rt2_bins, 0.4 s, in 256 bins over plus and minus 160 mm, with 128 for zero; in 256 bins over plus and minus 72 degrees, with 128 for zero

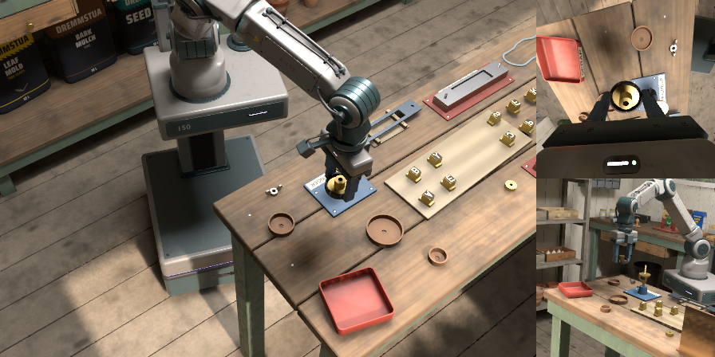R 595 193 970, 0 -1 -100, -97 -24 0, 56. Camera 1253 -134 1890, -60 16 -78, 26 97 0

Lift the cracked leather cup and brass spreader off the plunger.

0 158 112 71 128 128 128 153
